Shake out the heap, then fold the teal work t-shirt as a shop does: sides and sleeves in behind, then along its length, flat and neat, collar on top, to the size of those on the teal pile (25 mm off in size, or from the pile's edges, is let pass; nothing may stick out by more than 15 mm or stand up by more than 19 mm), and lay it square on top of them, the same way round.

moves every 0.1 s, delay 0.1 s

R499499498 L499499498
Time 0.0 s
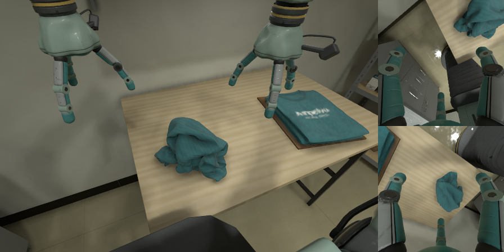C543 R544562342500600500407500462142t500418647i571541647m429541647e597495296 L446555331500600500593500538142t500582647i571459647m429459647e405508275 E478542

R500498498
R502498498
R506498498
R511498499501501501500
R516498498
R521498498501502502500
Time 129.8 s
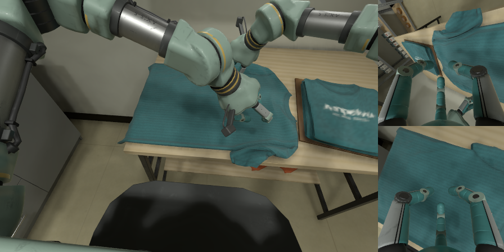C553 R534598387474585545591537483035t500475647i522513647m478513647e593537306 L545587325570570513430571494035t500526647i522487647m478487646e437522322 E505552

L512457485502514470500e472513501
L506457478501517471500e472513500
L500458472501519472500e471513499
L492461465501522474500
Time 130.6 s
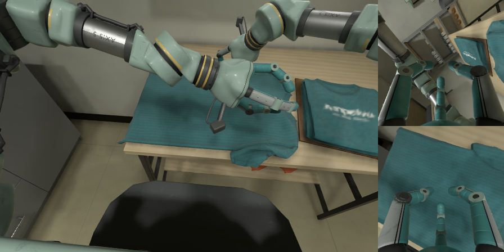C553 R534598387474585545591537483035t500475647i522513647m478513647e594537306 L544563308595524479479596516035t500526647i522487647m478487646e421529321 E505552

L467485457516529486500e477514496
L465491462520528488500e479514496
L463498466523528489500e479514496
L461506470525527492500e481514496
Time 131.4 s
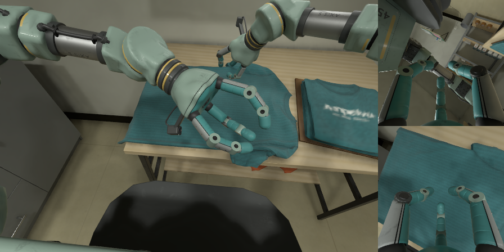C552 R534598387474585545591537483035t500475647i522513647m478513647e594537306 L522563288576526441516581556035t500526647i522487647m478487646e409536318 E505552

L457534498528520504500e483511494
L457537504528518506500e485511494
L457539510527516508500e483510493
L457539515527514510500e484510493
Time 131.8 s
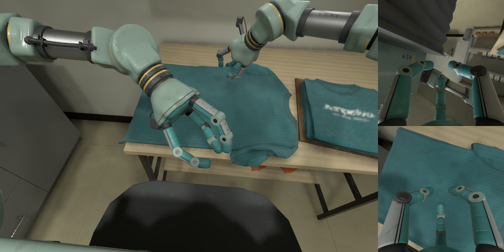C553 R534598387474585545591537483035t500475647i522513647m478513647e594537306 L508574287562546437527563573035t500526647i522487647m478487646e403539316 E505552

L457538520526511512500e485510493
L458536524526509513500e486509493
L459534528525507514500e486508493
L459531531524506514500e487509493
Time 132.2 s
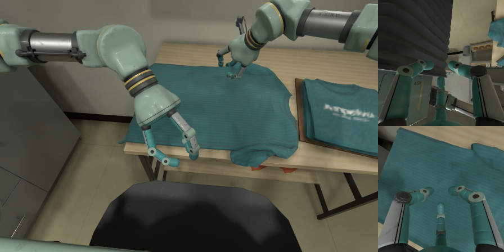C552 R534598387474585545591537483035t500475647i522513647m478513647e594537306 L493588295547571448531542585035t500526647i522487647m478487646e397543313 E505552

L460528533523504515500e487507493
L461524534522502515500e490508494
L462521534521500515500e491507494
L463517534519498515500e491506494
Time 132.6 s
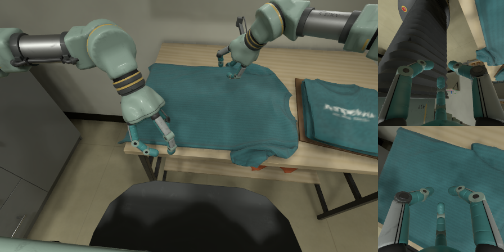C553 R534598387474585545591537483035t500475647i522513647m478513647e594537306 L481597306533588465529526592035t500526647i522487647m478487646e393545311 E505552

L464514533518497514500e489506493
L465511532517496513500e490505493
L467508529516496513500e491504494
L469506527514495512500e493504495
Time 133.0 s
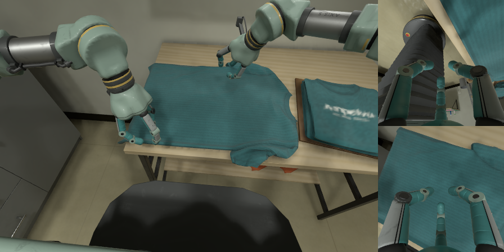C553 R534598387474585545591537483035t500475647i522513647m478513647e594537306 L469602317521596483522512597035t500526647i522487647m478487646e389547308 E505552

L471504525513495511500e493505495
L473502523512494510500e493505495
L475501520511495509500e495505496
L478499518510495508500e497502497
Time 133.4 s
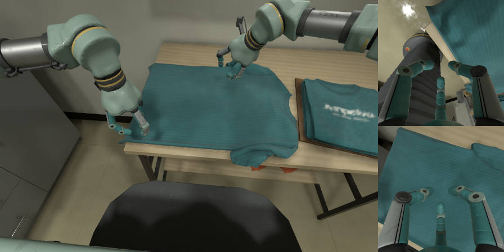C553 R534598387474585545591537483035t500475647i522513647m478513647e594537306 L460603325511599497516502599035t500526647i522487647m478487646e387548306 E505552

L480499515508495507500e496503497
L483499513507495507500e499502499
L485498510506496506500e499502499
L488498508505497505500e498503499
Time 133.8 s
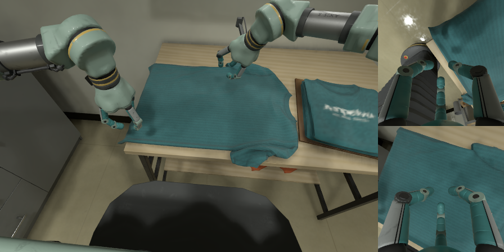C552 R534598387474585545591537483035t500475647i522513647m478513647e594537306 L454604330504600505511495599035t500526647i522487647m478487646e386549305 E505552

L491498506504498503500
L494498504
hold
L499498500501499501500
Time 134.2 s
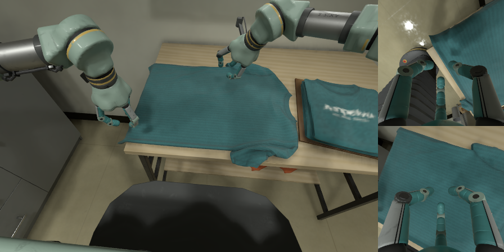C552 R534598387474585545591537483035t500475647i522513647m478513647e594537306 L452604332501600508510492599035t500526647i522487647m478487646e385550305 E505552

hold
hold
L501499499500500500500
hold
Rt500499500
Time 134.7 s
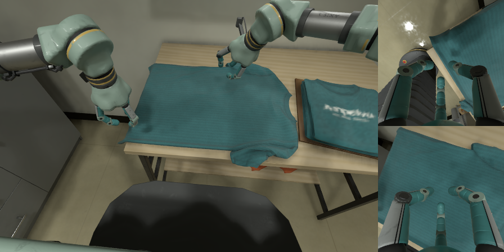C552 R534598387474585545591537483035t500475647i522513647m478513647e594537306 L452603332501600509509491599035t500526647i522487647m478487646e385549305 E505552

R502499494499503500500t500495500i504502500m496502500
R505499487498506501500
R507498479496511501500m497502500
R509498474495513502500
R510498470495515502500
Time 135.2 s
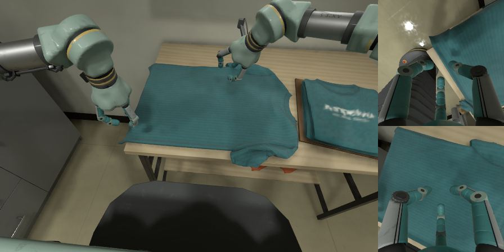C553 R536598383477586545590537476043t500470647i526515647m474515647e596535304 L452604332501600509509491599035t500526647i522487647m478487646e385550305 E505552

R511499469494516502500
R512499467494517502500
R511499466493518502500
R512498465493519502500
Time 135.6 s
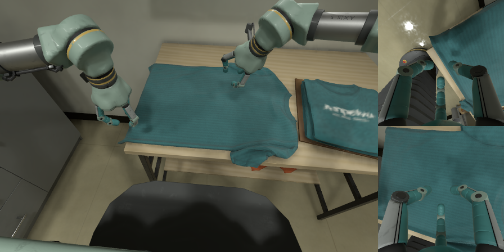C552 R539598374482588543583537459044t500470647i526515647m474515647e601532301 L452604332501600509509491599035t500526647i522487647m478487646e385550305 E505552

R512498463493519502500
R513499462492520502500
R513499461492520502500
R514499461492520502500
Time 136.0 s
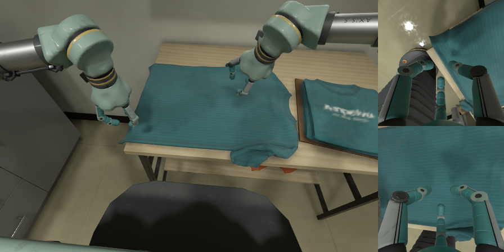C552 R542598365488591540574535443044t500470647i526515647m474515647e604530298 L452604333501600509509491599035t500526647i522487647m478487646e385550305 E505552

R514499461492521502500
R514498461492521502500
R514499460492521502500
R514499460492521502500
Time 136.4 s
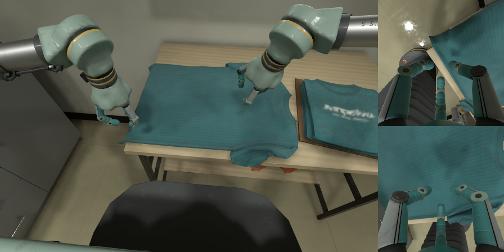C552 R547598352494594534556531423044t500470647i526515647m474515647e609527294 L452604333501600509509491599035t500526647i522487647m478487646e385550305 E505552

R514499461492521503500
R513498461492521503500
R513498462492520503500
R513499462492520502500e510495488
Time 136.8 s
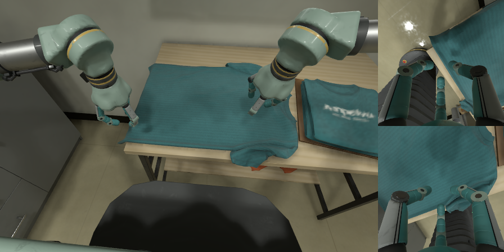C552 R551598340498596527536526410044t500470647i526515647m474515647e613527290 L452604333501600509509491599035t500526647i522487647m478487646e385550305 E505552

R513499464492519502500e510497488
R513499465492519502500
R512499466493518502500
R512499467493517502500
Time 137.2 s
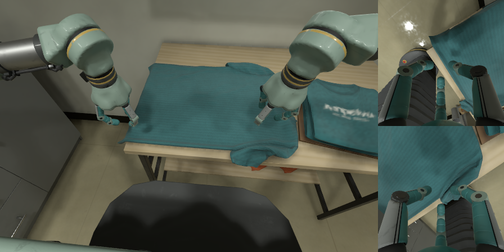C552 R555598329500598519517519403044t500470647i526515647m474515647e617526286 L452603333501600509509491599035t500526647i522487647m478487646e385549305 E505552

R511499469494516501500
R510499471494516501500
R509499472494515501500
R508499478495512501500
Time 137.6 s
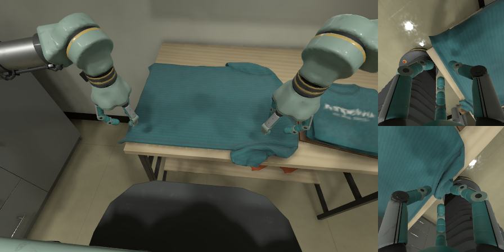C552 R558598319501599513499513401044t500470647i526515647m474515647e620526282 L452603333501600509509491599035t500526647i522487647m478487646e385549305 E505552

R505499485497507501500
hold
hold
hold
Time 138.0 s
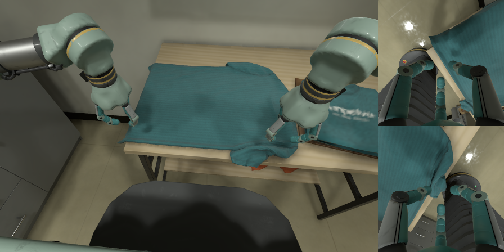C552 R560598315501600509491509401044t500470647i526515647m474515647e622527280 L452603333501600509509491599035t500526647i522487647m478487646e385549305 E505552

hold
hold
hold
R501499499
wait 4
E492498
R500499499 E477495
E465491
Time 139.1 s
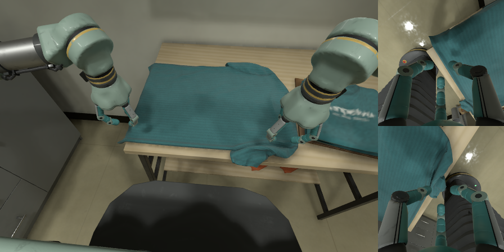C552 R559598316501600509492509401044t500470647i526515647m474515647e621527281 L450603332501600509508491599035t500526647i522487647m478487646e384549304 E504552

E467492
hold
hold
hold
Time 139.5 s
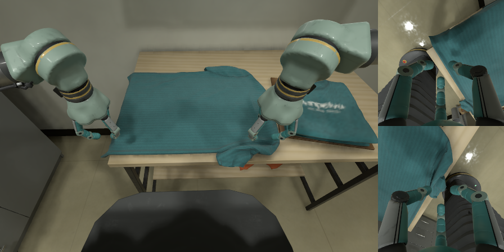C551 R548599322500600509504509401044t500470647i526515647m474515647e614528296 L438604325500600509496491600035t500526647i522487647m478487646e375550289 E497550

hold
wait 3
B494500500
B480500500
B465500500
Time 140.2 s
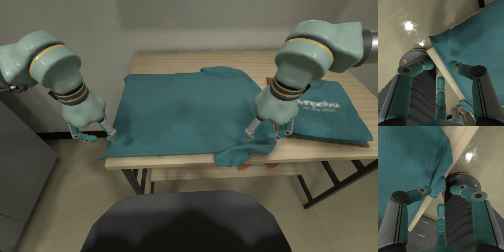C551 R547599322500600509505509400044t500470647i526515647m474515647e614528293 L437604324500600508495492600035t500526647i522487647m478487646e375550285 E497550

B456500500
B459500500
B471500500
L500502505
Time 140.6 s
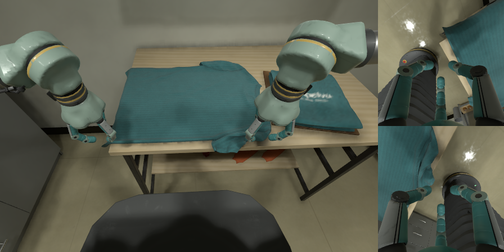C550 R547598322500599510505510401044t500470647i526515647m474515647e614528298 L437603325500600510495490599035t500526647i522487647m478487646e375550289 E497550

hold
hold
hold
hold
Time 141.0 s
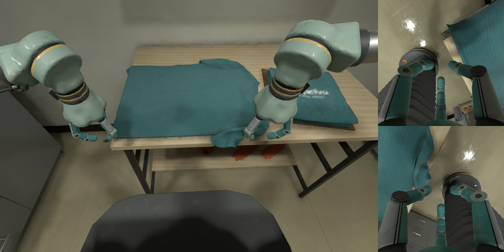C551 R547599322500600508505508400044t500470647i526515647m474515647e613528295 L437605325500600508495492600035t500526647i522487647m478487646e375550287 E497550

hold
hold
hold
hold
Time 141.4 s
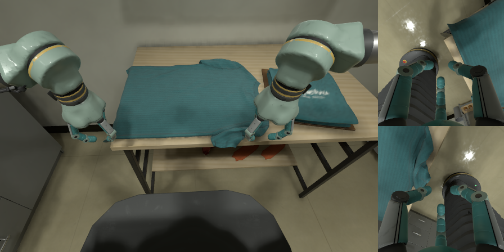C550 R547598322500600510505510401044t500470647i526515647m474515647e613528297 L437603325500600509495491599035t500526647i522487647m478487646e375550289 E497550

R500500501
hold
hold
hold
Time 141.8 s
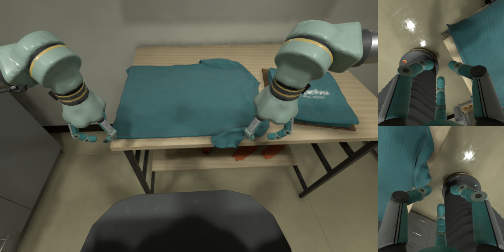C551 R547599322500600509505509401044t500470647i526515647m474515647e613528296 L437604324500600509495491600035t500526647i522487647m478487646e375550288 E497550

hold
R499505501503497502500t500494500i505503500m495503500 L499504504t500503500i503498500m497499500
R498511503506494503500t500492500i507504500m493504500 L498509508
R497516504509491505500 L497513511
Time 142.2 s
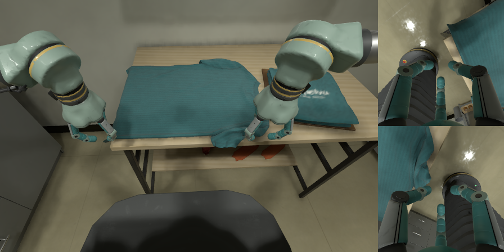C551 R547599323499599510506510401050t500467647i528516647m472516647e614529296 L437604325500600509495491600038t500527647i523486647m476486646e375551288 E497550

R496518506511490506500 L496514512
R496519506511490506500 L496515513
R496519506512490506500 L496515513
R496519505511490506500 L496516513
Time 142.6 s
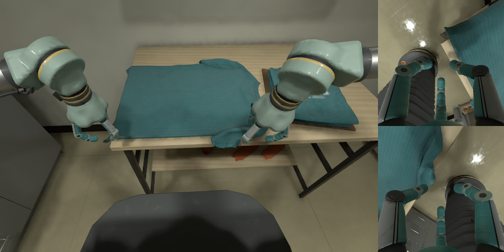C551 R546605325492598520515521403060t500462647i533519647m467519647e617534295 L436609329500600508495492600042t500529647i525485647m475486647e376553289 E497550

R496519506512490506500 L496515513
R496519506511490506500 L496515513
R496519506511490506500 L496515513
R496519506511490506500 L496515513
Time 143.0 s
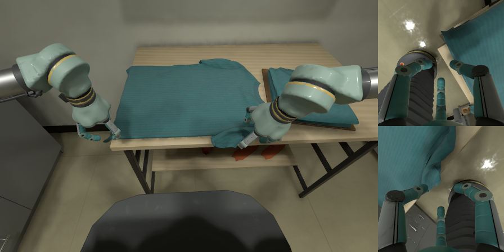C551 R544611327484594530523534409060t500462647i533519647m467519647e621541293 L435614333500600508495492600042t500529647i525485647m475486647e376556290 E497550

R496519506511490506500 L496515512
R496520506512490506500 L496515513
R497520506512490506500 L496515513
R497520505512490506500 L496515513
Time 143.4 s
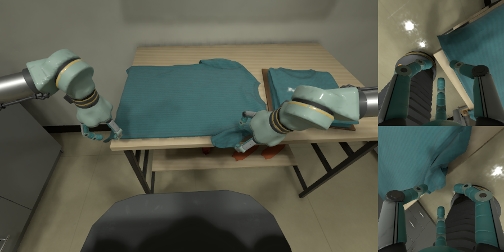C551 R543618330474589539530545416060t500462647i533519647m467519647e624548290 L434619338500600508495492600042t500529647i525485647m475486647e378558291 E497550

R497519505511490506500e508519491 L496515512
R497517504e504515494 L497513508
R498515503 L498510505
R498515501502498501500 L499510502
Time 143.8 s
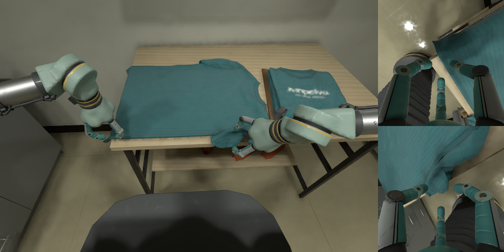C551 R542623332466583545535556425060t500462647i533519647m467519647e626554287 L433624341500600508495492600042t500529647i525485647m475486647e378561292 E497550

R498516501 L500510500
R498518501 L500512500
R499520501 L500512500
R499521501 L500513500
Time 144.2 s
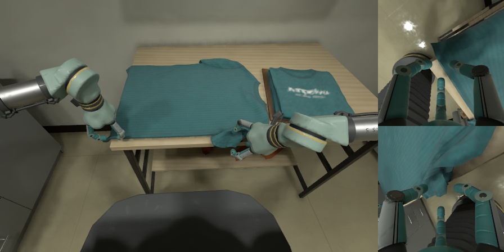C551 R541628333465582545536557426060t500462647i533519647m467519647e626556288 L433626342500600508495492600042t500529647i525485647m475486647e379562292 E497550

R499520501 L500512500
R499517500 L500511499
R499514500 L500508500
R499509500 L500505499
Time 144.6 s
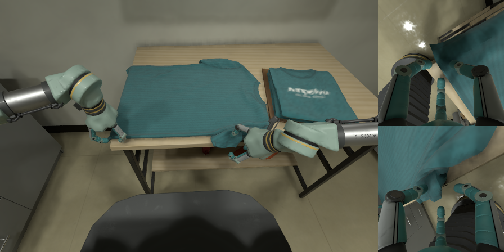C551 R541635333465582545536556426060t500462647i533519647m467519647e625561288 L433631342500600509495491600042t500529647i525485647m475486647e379565292 E497550

hold
hold
hold
hold
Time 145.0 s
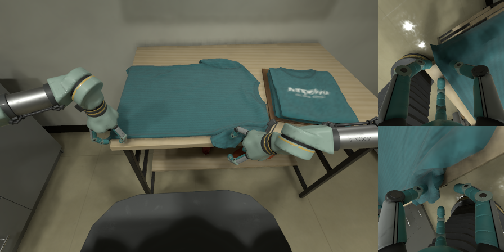C550 R541637333465582545536557426060t500462647i533519647m467519647e624562289 L433632342500600509495491600041t500529647i525485647m475486646e379565292 E497550

R499498499t500505500i495497500m505497500 Lt500494500i495503500m504502501
hold
R499497500t500505500i494497500m505497500 L499500500t500494500i495503500
R499497500t500505500i494497500m505497500 Lt500494500i495503500m505503500
R499497501t500505500i494497500m505497500 Lt500494500i495503500m505503500
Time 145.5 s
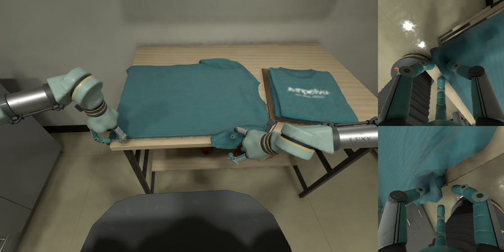C550 R540636334465582545536557426047t500467647i527515647m473516647e624562289 L433632342500600509495491600030t500521647i520489647m478488647e379565292 E497550

R499497500t500505500i494497500m505497500 Lt500494500i495503500m505503500
R500497500t500506500i494497500m505497500 Lt500494500i499500499m505503500
R500497500t500506500i494497500m505497500 Lt500494500m505503500
R500497500t500506500i494497500m505497500 L500500500t500494500m505502500
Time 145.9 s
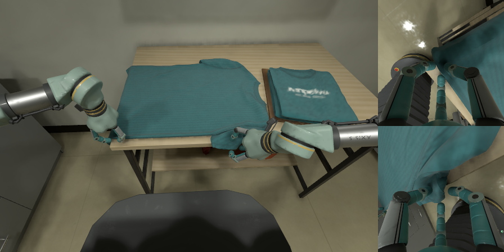C550 R540636334465582545536557426033t500473647i520512647m479512647e624562289 L433632343500600509495491600020t500514647i519489647m483491647e379565292 E497550

R499497500t500506499i494496499m505497499 Lt500493499m505502499
R499497500t500507499i494496499m505497499e499495503 Lt500493499m505503500
R499497500i495497500m505497500 Lt500493499m505503500
R499497500t500506500i496497500 Lt500494500m504503500
